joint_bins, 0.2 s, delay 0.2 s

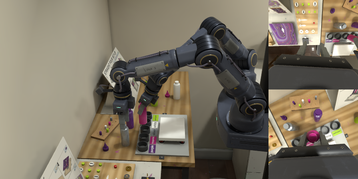R joints -58 66 -30 76 -10 42 61, 538 115 148, 40 -9 -91, -22 -97 0, 40. L joints 15 33 2 66 -21 77 -9, 543 392 261, 0 -1 -100, 1 -100 1, 45. Torso joints 577. Base. Camera 226 1345 951, 24 -85 -48, -97 -24 -6

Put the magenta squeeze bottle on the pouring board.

126 136 129 120 129 130 133 0 128 128 128 128 128 128 128 105 128 128 128 128
